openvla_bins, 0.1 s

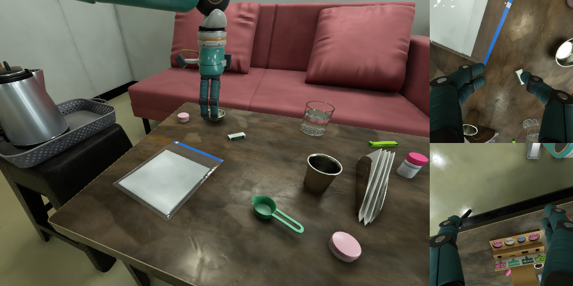R 391 235 8, -1 82 58, -83 -33 45, 126, tips 0 -75 146, 12 74 147, -12 74 147. L -5 -87 480, 1 82 57, 16 -57 81, 55, tips 0 39 145, 12 -33 146, -12 -33 146. Base. Head 34 36. Camera 335, 0 -81 -58

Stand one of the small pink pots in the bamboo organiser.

128 128 128 128 128 128 255 128 128 128 128 128 128 128 128 128 116 122 146 128 105 112 94 128 128 128 128 128 128 128 128 128 128 128 128 128 128
